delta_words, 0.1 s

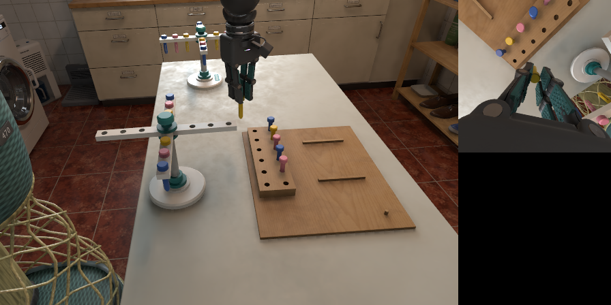R 19 383 736, 0 100 0, -83 0 -55, 17. Base. Camera 573, -2 62 79, 100 2 0

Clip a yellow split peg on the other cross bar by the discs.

R left 12 up 15 near 14 ccw 10 close 17 B500500500
